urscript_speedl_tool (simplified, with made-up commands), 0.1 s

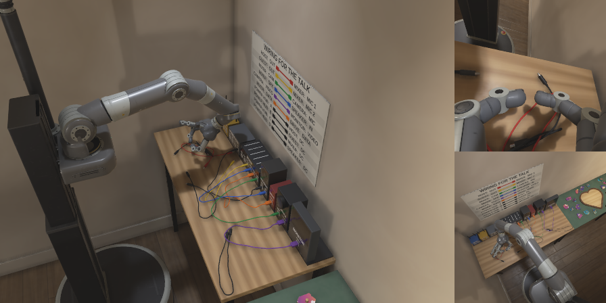R -194 1286 1604, -73 69 -1, -31 -32 89, 12, tips 0 -18 158, 30 123 158, 0 16 160, -30 125 156. Base. Camera 1382, -1 64 77, 100 1 0

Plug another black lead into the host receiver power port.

speedl(in_tool([-0.066, 0.163, 0.096, 0.91, 0.26, -0.41]), a=5)
rq_move(235)
set_thumb([0.000, 0.000, 0.000])
set_index([0.000, 0.000, 0.000])
set_middle([0.000, 0.000, 0.000])
set_ring([0.000, 0.000, 0.000])
set_base([0.000, 0.000, 0.00])
